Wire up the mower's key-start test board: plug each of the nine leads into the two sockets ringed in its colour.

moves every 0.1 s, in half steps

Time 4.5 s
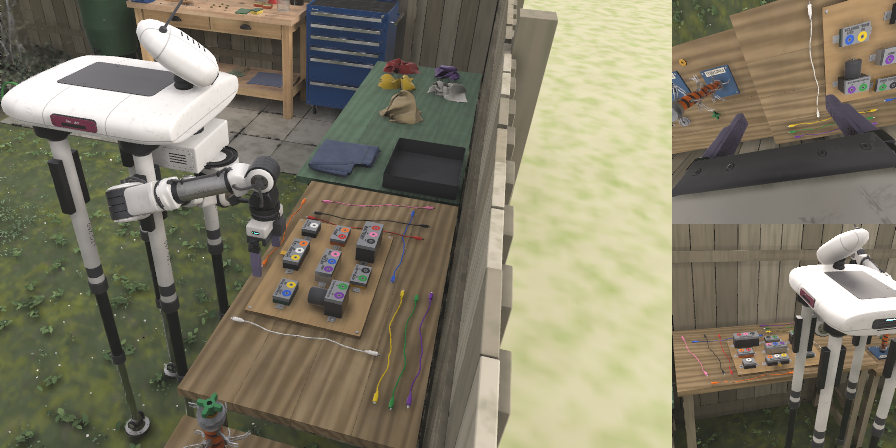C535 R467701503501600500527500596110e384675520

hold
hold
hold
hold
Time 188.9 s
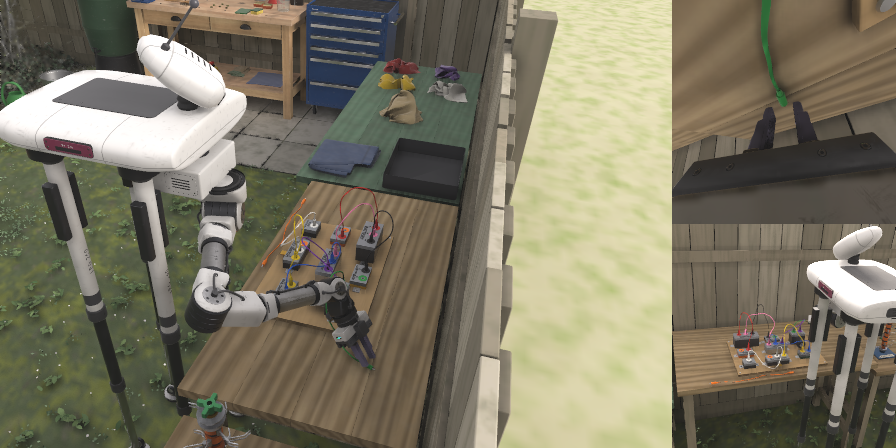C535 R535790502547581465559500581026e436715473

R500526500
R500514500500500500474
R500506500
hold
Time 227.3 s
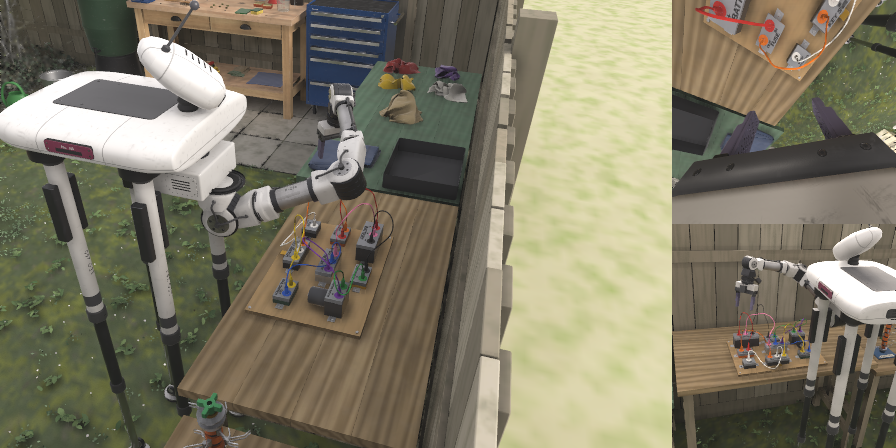C535 R504709659490598518413501450075e514678562

hold
hold
hold
hold
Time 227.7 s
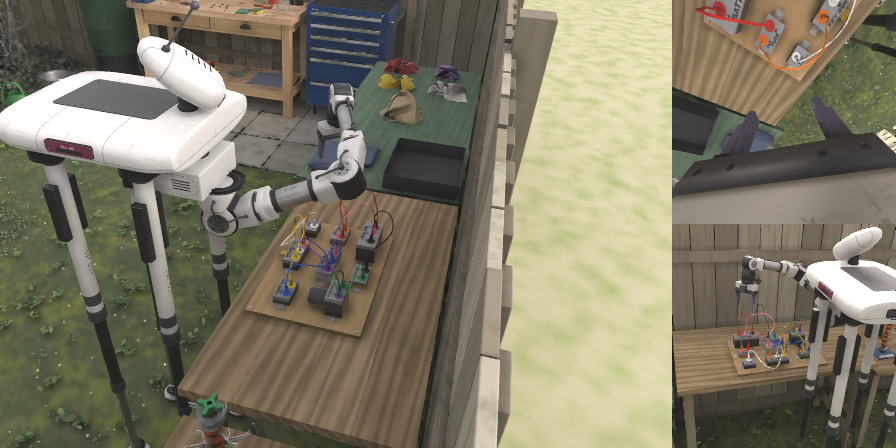C535 R504709659490598518413501450075e514678562

done
